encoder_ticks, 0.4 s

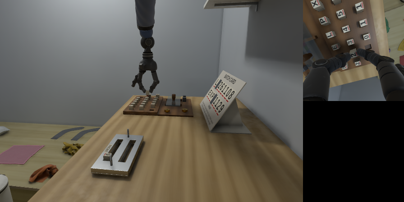R joints 92 57 -120 78 -62 6 42, 786 -618 881, 0 0 -100, 33 94 0, 63, tips 0 -18 176, 15 17 178, -15 118 160. Torso joints 837. Base. Camera -298 -849 1122, 94 19 -27, 19 -98 -1
3093,2698,688,2933,1338,2121,2521,63,0,-18,176,15,17,178,-15,118,160,837,0,0,2048

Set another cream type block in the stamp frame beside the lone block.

3120,2805,692,3086,1313,2059,2557,48,0,-13,175,15,10,176,-15,119,160,835,0,0,2048
